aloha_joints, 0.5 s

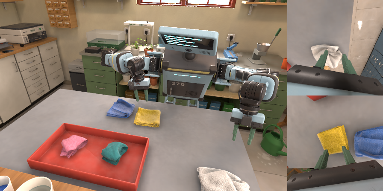R joints 147 57 -94 112 112 -90 57, 468 -243 949, 1 18 -98, 0 -98 -18, 44. L joints 142 28 -96 64 -87 87 16, 696 233 960, 26 1 -97, 31 95 9, 44. Torso joints 286. Base. Camera 1313 -57 1476, -85 -18 -50, -22 98 2
[2.473, 0.491, -1.672, 1.110, -1.515, 1.516, 0.286, 0.40, 2.571, 0.994, -1.646, 1.960, 1.963, -1.574, 0.989, 0.40, 0.286, 0.000, 0.000, 0.000]

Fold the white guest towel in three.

[2.382, 0.547, -1.681, 1.147, -1.628, 1.295, -0.026, 0.40, 2.571, 0.994, -1.646, 1.959, 1.964, -1.574, 0.989, 0.40, 0.286, 0.000, 0.000, 0.000]
